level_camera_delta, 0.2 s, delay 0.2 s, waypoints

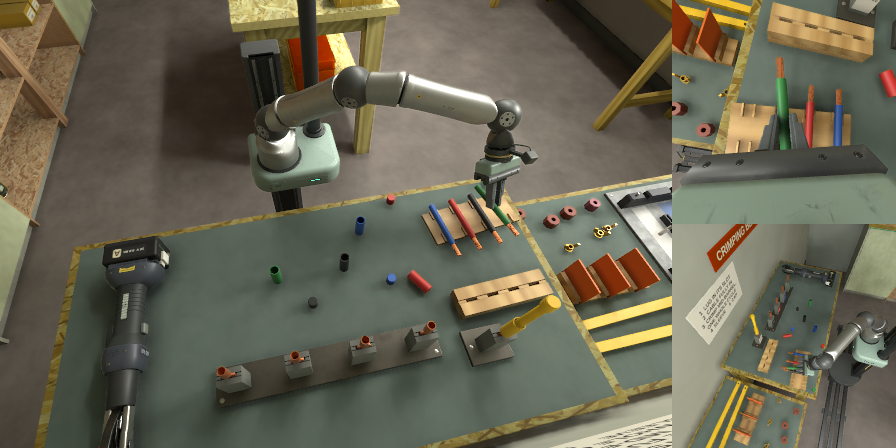R 423 752 536, 11 86 -50, -88 -15 -46, 15. Base. Camera 1938, 1 85 53, 100 -1 0

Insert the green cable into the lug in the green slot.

R420480450498475525486 B500501500
